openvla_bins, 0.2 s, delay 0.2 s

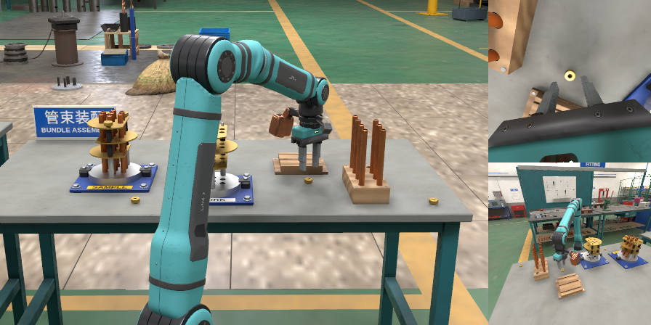R 194 6 1921, 0 95 32, -76 21 -61, 44. Base. Camera 680, 0 -95 -32

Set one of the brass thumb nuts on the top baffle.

128 141 132 128 128 128 102 128 128 128
